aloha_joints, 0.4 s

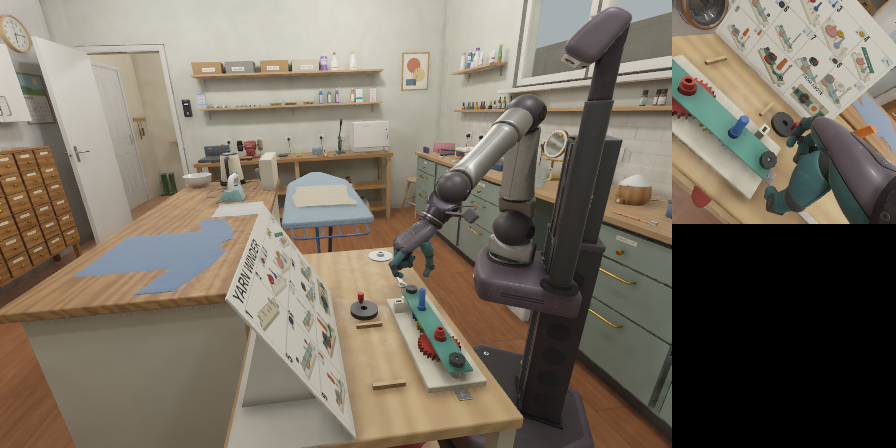R joints -61 6 2 111 -23 30 37, 288 402 78, -1 1 -100, 73 69 0, 38, tips 16 7 121, 16 78 111, 6 43 74, -10 41 66, -21 39 60. Torso joints 498. Base. Camera 132 1104 469, 43 -84 -33, -90 -44 -4
[-1.062, 0.097, 0.041, 1.938, -0.410, 0.520, 0.644, 0.40, 0.016, 0.007, 0.121, 0.016, 0.078, 0.111, 0.006, 0.043, 0.074, -0.010, 0.041, 0.066, -0.021, 0.039, 0.060, 0.498, 0.000, 0.000, 0.000]

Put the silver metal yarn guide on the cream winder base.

[-1.018, 0.064, 0.002, 2.021, -0.428, 0.470, 0.662, 0.19, 0.017, 0.025, 0.106, 0.017, 0.069, 0.107, 0.006, 0.044, 0.074, -0.010, 0.041, 0.066, -0.021, 0.039, 0.060, 0.498, 0.000, 0.000, 0.000]
